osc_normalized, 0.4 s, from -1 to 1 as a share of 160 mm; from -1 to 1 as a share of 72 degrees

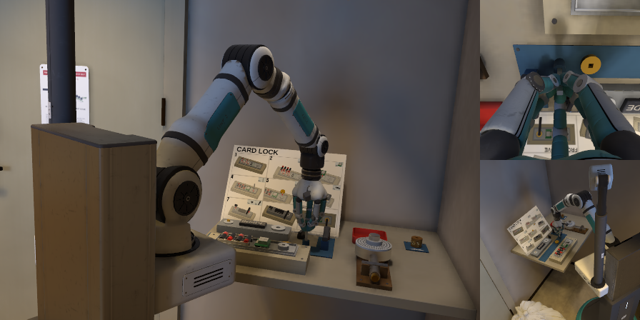R 653 80 82, 0 0 -100, 38 92 0, 4, tips 0 -10 147, 9 -3 148, 5 8 148, -6 8 147, -10 -3 147. Base. Camera -437 -701 528, 70 69 -19, 71 -70 5

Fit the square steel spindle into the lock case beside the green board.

[-0.020, -0.001, 0.269, 0.000, 0.000, 0.000, 0.89, 0.000, 0.000, 0.000, 0.006, 0.000, 0.002, 0.003, 0.000, 0.007, 0.000, 0.000, 0.000, -0.006, -0.002, 0.006, 0.000, 0.000, 0.000]
